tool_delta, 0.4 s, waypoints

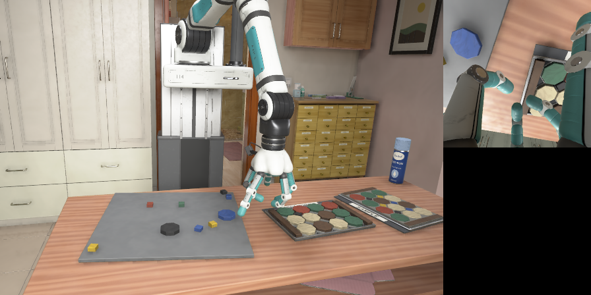R 136 352 782, 0 100 0, 92 0 -40, 28, tips 0 -22 133, 111 -36 131, 13 18 133, -13 17 133, -112 -37 130. Base. Camera 412, 1 26 97, 100 -4 0

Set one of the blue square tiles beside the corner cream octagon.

R394386504500500497501t500500500i503499497m500500500r500500500l499500499 B500500500
